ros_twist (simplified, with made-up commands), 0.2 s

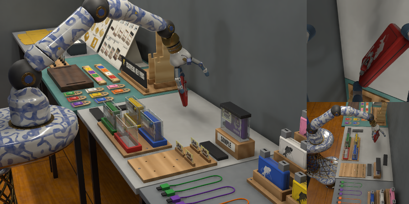R 737 88 162, 42 -1 -91, -79 49 -37, 134, tips 0 -73 148, 65 37 148, -66 37 147. Base. Camera -115 -1612 780, 35 87 -35, 92 -39 -4

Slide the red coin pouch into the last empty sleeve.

twist: {linear: {x: -0.200, y: -0.086, z: 0.083}, angular: {x: 0.53, y: 0.27, z: -1.25}}
gripper: {position: 0.131}
thumb: {thumb_x: 0.000, thumb_y: 0.000, thumb_z: 0.000}
index: {index_x: 0.000, index_y: 0.000, index_z: 0.000}
middle: {middle_x: 0.000, middle_y: 0.000, middle_z: 0.000}
cmd_vel: {linear: {x: 0.000, y: 0.000}, angular: {z: 0.00}}
